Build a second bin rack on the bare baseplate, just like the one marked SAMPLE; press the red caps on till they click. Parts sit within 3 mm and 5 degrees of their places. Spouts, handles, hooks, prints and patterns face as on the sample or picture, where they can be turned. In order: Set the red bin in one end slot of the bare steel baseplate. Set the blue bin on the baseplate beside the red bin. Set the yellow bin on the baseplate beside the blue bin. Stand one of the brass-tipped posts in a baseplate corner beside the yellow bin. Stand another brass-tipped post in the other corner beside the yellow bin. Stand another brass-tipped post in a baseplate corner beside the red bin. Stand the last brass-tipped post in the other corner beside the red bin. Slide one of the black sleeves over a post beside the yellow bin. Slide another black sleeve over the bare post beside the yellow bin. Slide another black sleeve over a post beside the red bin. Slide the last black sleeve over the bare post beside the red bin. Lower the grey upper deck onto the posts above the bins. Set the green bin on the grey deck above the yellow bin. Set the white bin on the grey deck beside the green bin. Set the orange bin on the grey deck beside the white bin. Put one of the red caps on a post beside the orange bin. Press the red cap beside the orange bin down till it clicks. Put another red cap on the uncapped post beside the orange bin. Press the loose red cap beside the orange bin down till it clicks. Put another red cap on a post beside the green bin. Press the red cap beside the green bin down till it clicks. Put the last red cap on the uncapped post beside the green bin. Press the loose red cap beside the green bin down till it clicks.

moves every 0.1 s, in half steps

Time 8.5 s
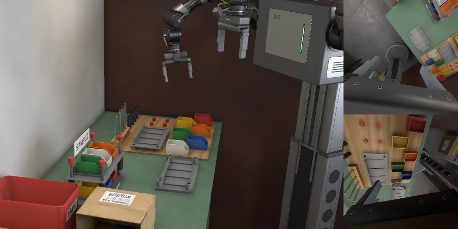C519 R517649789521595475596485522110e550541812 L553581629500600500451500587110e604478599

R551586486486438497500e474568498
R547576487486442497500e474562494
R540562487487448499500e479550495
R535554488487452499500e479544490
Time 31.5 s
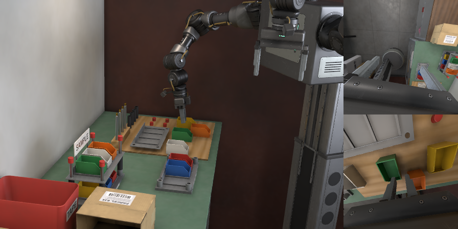C519 R524693772518598496516501599024e536579804 L576581557500600500405500533110e634502536

R509508615501500497500
R508508609501500497500
R507508588501500497500
R505504563
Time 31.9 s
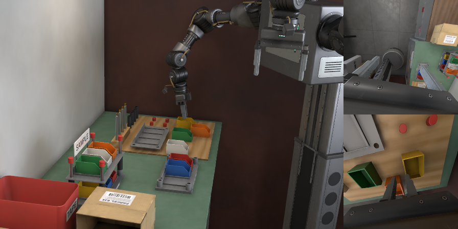C519 R526695792520598496516500599024e543576810 L576581557500600500405500533110e634502536

R503502532
hold
hold
hold
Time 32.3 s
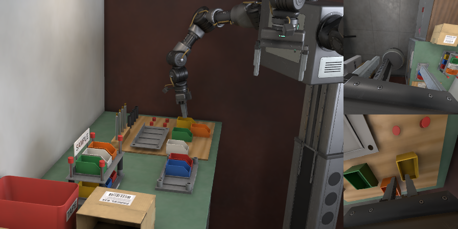C519 R526695795520598497516500599024e544575811 L576581556500600500405500533110e634502536

hold
R500510500e490502492
R500522500500498500500
R499536498
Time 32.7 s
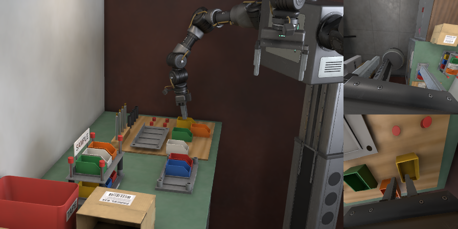C519 R526698795520598497515500599024e543576810 L576581557500600500405500533110e634502536

R501544497 L500500500
R500542500
R500530500
R500516500500500500500
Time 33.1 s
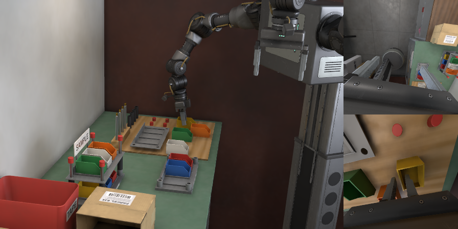C519 R526705794520598497515500599024e540582806 L576581557500600500405500533110e634502536

hold
hold
R500498500500500500476
hold
hold
